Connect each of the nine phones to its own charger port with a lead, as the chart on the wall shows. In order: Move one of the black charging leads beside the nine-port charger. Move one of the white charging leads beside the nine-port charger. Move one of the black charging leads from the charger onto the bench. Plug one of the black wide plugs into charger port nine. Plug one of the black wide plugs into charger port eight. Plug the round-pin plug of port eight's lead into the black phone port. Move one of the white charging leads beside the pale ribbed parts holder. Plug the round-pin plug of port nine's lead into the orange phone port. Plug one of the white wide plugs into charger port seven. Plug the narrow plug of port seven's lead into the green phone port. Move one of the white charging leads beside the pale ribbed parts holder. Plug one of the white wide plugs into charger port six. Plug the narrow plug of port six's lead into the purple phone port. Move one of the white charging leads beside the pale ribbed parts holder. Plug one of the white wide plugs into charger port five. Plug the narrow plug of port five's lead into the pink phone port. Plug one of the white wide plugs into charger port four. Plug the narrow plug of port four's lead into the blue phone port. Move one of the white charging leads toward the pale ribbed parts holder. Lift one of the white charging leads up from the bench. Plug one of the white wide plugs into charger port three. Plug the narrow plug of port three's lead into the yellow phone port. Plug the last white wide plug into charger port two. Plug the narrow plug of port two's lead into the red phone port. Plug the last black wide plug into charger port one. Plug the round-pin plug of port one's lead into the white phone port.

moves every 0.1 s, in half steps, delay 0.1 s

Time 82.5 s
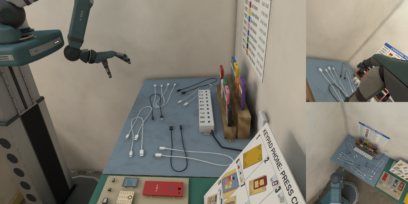C528 R451602542544588519583452528096t515488623i521606624m504606625e434487531

hold
Rm500498500
Ri498500500m500481499
Ri496500500m500456485
Ri495500500m501445462
Rm502458456
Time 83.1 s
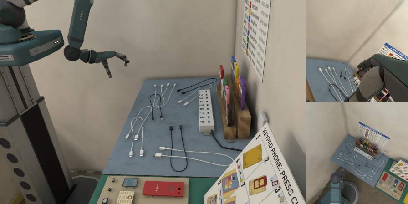C528 R451602542544588519583452528086t515488623i518605624m504573618e434487531

Ri498500500m502481468
Rm501495486
Rm501499493
Rt500501500i499499500m500500495
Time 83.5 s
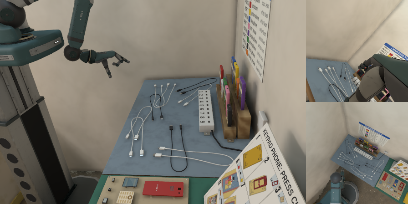C528 R451602542544588519583452528071t515488623i516605624m506544579e434487531

R510494497502504505500t500511501i499489501m500500497
R526484495505510513500t500514501
R542468491511516522500t500514499i500486496
R554454485516524528500t500511493i500487489
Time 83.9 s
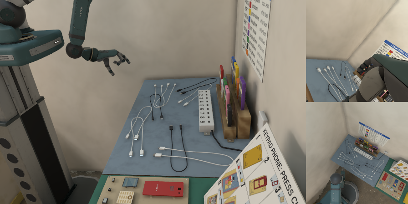C528 R454601542539590520587457523055t515499624i515595625m506544574e432483529

R557436476519530534500t500513485i501486483
R555418466521534539500t500511485i501489487
R543406459521536539500t501511489i502490493
R526406457518536535500t501512495i501490499
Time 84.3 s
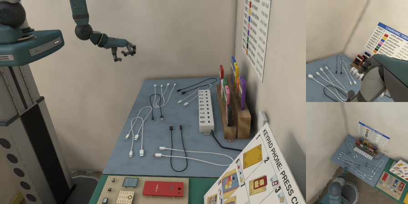C528 R465587537522594526598478497030t516515610i516577608m506544574e418460519

R514416460514530529500t501508498i501495500
R505432467510524523500t500503499i500495500
R501458477507516516500
R500482489
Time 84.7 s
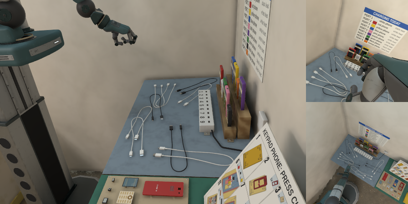C528 R467571531510594533597498476018t516523607i517569608m506544574e397444511

Rt501502500i500499500
Rt501503500
Rt501503500
R499504497t500500499i501498499
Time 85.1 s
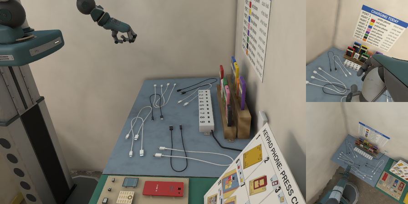C528 R467570530509594533597500475015t517525607i517567608m506543574e394443510

R499512497t500503499i501495498m500500497e500512500
R500524500t500501499i500498499m500500499e498524499
R500536500t500501501i499502501m500500501e496538498
R500544500m500500502e500544500
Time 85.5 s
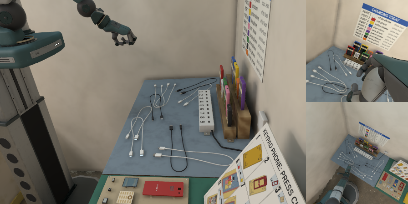C528 R467573530509594533597500475012t517527606i518564607m506543573e395446510

R500554500e508550501
R500556500e512550503
R500550500e506546500
R500544500e502544501
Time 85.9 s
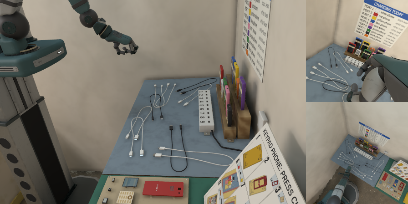C528 R467584530509594533597500475013t517527607i517567608m506543574e396455510

R500540500e498542499
R500542500e498542499
R500544500e500544500
R500544500e500544500
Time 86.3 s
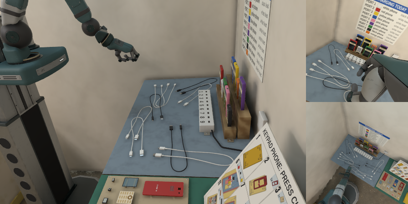C528 R467593530509594533597500475013t517527607i517567608m506543574e396464510

R501544498e500544500
R501542498e498544499
R498542499e498542499
R498542499e500542500
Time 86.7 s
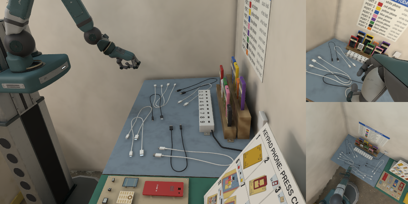C528 R467602530509594533597500475013t517527607i517567608m506543574e396474510

R500542500e500542500
R500542500e498542499
R500542500e498542499
R500536500e494540500
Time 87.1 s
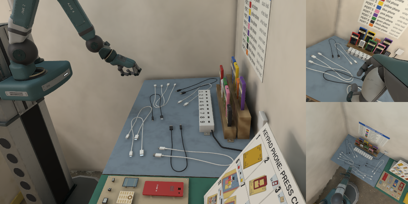C528 R467611530509594533597500475013t517527607i517567608m506543574e396482510

R500528500e486534497
R500516500e488522497
Re496508498
hold
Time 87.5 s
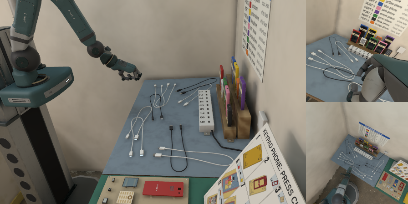C528 R467616530509594533597500475013t517527607i517567608m506543574e394489510

hold
hold
hold
B503500502
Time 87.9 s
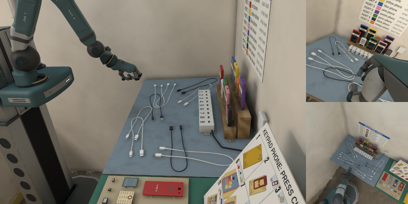C528 R467616530509594533597500475013t517527607i517567608m506543574e394489510

B513500506
B528500513
R505502498 B542501519
B553501525
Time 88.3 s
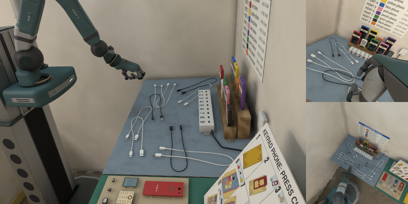C528 R473616531508594533597500477013t517527607i517567608m506543574e399489509

R502500501 B560502528
B563502529
B563502529
B558501526
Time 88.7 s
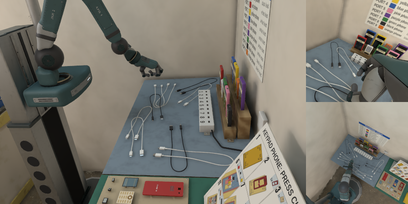C528 R495616535505594534599500485013t517527607i517567608m506543574e422489508

B550501523
B539501518
B525500512
B511500504
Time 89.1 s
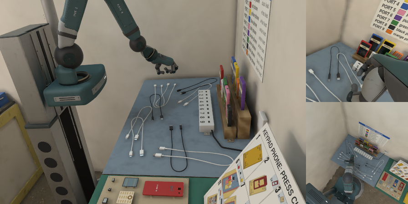C528 R512616540503594534600500491013t517527607i517567608m506543574e442489508

hold
hold
hold
hold
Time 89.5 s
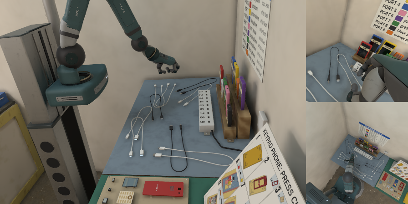C528 R513616540503594534600500492013t517527607i517567608m506543574e445489508

hold
R504500502
R521508513498496499500
R542518528497494501500
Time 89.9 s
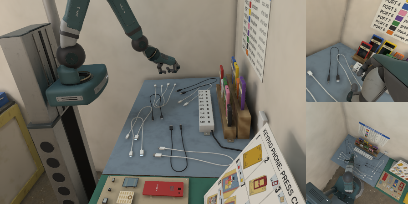C528 R514616540503594534600500492013t517527607i517567608m506543574e445489508

R568530545496490500500
R585534557494488500500
R593538564494486500500
R596540566494486498500
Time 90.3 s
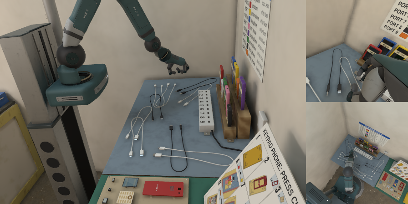C528 R528622550500595530600500499013t517527607i517567608m506543574e456496513

R598540566494486498500
R598540566494488498500
R598540566494488498500
R599540564494488498500
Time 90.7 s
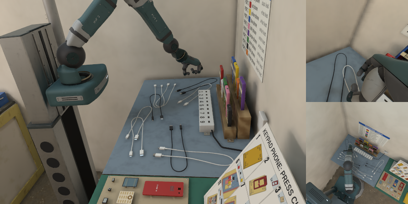C528 R548630563498597526600500509013t517527607i517567608m506543574e470509521

R598540566494488498500
R598540566494488498500
R597538564494488498500
R592536560494490498500
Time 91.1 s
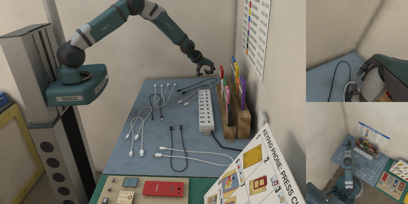C528 R568639577496598520599501517013t517527607i517567608m506543574e481527528

R578530552497492497500
R559524540497494497500
R534512523499496497500
hold
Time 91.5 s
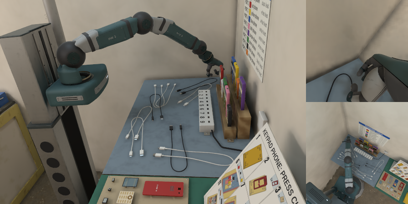C528 R582645586495598517597501523013t517527607i517567608m506543574e487549533

hold
hold
hold
R509516510t501505500i501495500
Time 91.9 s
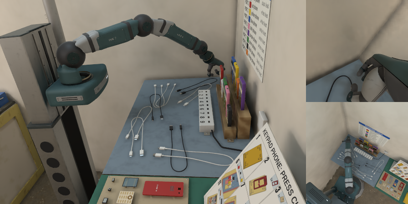C528 R583645587496598517597500523013t517527607i517567608m506543574e488552533

R517530522501498498500t501505498i501495498m500500499
R517538522t500504500i500496500m500500499
R512530513t500505497i501495497
R504524506t500501501i500499501m500500501
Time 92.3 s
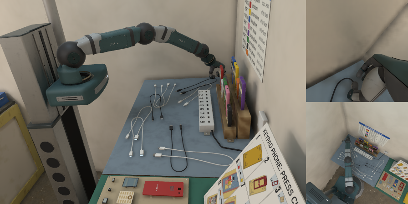C528 R586651590496598517597500524007t518531606i518563607m506543574e489562535

R501522503t500503498i501495498m500500499
R500524500t500498501i500501501m500500501
R501520498
R501514498
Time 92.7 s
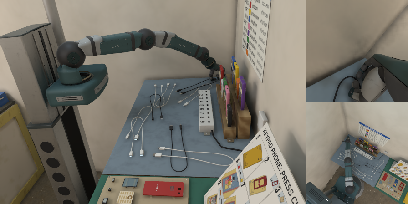C528 R586655591496598517597499524003t518534605i519560606m506543574e489568535

hold
Rt499497503i499503502
Rt499497503
Rt499502503i499497502
Rt499503502i500497501
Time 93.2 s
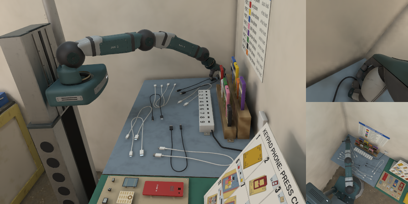C528 R586655591497598517597499524004t518533605i518561607m506543574e489569535

Ri501496501
Rt500503500i501495500
R498516499i501495500
Rt499502500i500495500
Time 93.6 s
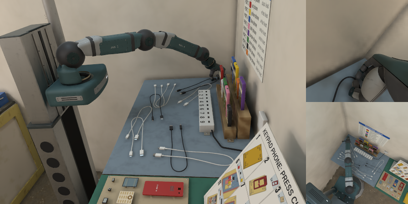C528 R586655591497598517597499524000t518536606i519556607m506543574e489569535

Rt499497501i500496500
Rt500499500i500499500m500500499
Rt500502500i500498499m500500497
Rt500505499i500497498
Rm500500497
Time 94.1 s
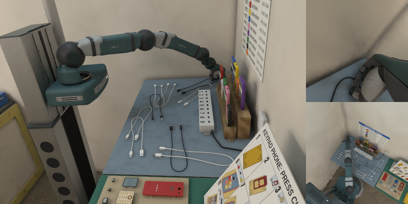C528 R586655591497598517597499524000t518536604i519552606m506543573e489569535

Rm500500497
Rm500500497
Rm500500497
Rm500500497
Rm500500497
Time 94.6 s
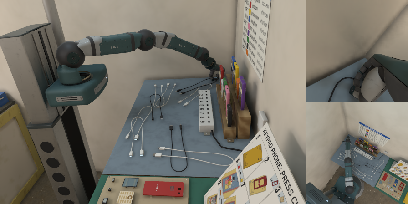C528 R586655591497598517597499524000t518538604i519551606m507543569e489569535

R498510499m500500497
R498504499m500500497
R500496500
R500490500i501497499m500501498
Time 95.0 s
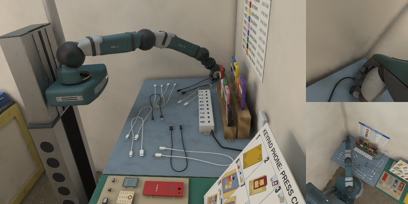C528 R586655591497598517597499524000t518538604i519552606m507544565e489569535

R498482499t500504499i501496499
R494476498t500503499m500501499
R493470497t500502500i500498500
R484456491m500500501
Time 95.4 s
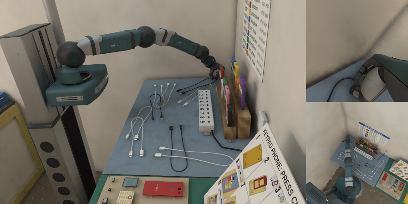C528 R586652591496598517597499524000t518538605i520551607m507545563e489564535

R476440486m500500503
R470430483i500497499
R470432483
R469432485t500503498
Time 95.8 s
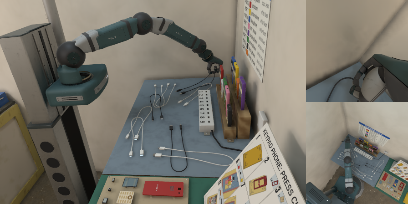C528 R581641588497598518597499524000t518538606i519551608m507545565e487548534

R469432485t500504498i501496498m500500499
R469430485t500505498
R471430486t500506497i501495497m500500498
R473426487
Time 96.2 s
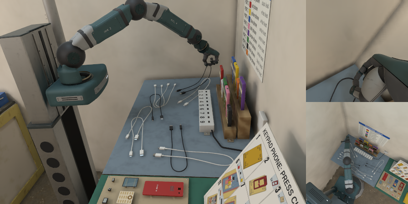C528 R575627585497598518597499524000t518538606i520551608m507545565e482531531

R471422486t500506497i501494496
R472416484i501495497m500500499
R472412484
R471410486
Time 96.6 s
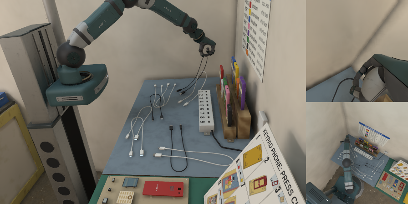C528 R569611582497598517597499524000t518538606i519551608m507545563e475518528

R473410487i501494496
R473410487
R475410488
R473410487
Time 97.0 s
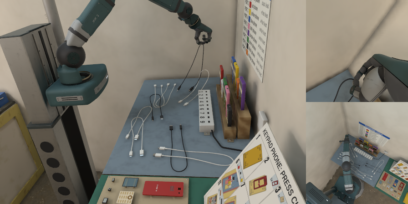C528 R564592579497598517597499524000t518539606i519551608m507545563e466506523

R473412487
R475418488i501495497
R480430490t500505497
R490458494t500503498i501497498
